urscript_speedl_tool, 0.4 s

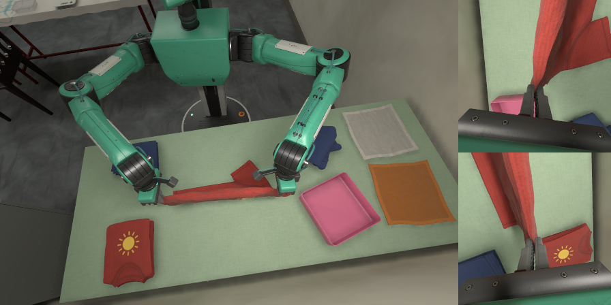R -296 728 147, 0 98 -21, 6 -21 -98, 4. L 135 726 174, 1 98 -21, -5 21 98, 4. Base. Camera 947, -6 91 40, 100 6 0

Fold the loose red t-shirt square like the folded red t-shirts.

speedl(in_tool([0.000, 0.068, 0.065, -0.09, 0.01, 0.00]), a=5) # right
rq_move(255) # right
speedl(in_tool([0.003, -0.068, 0.065, 0.09, 0.01, 0.00]), a=5) # left
rq_move(246) # left
set_base([0.000, 0.000, 0.000])
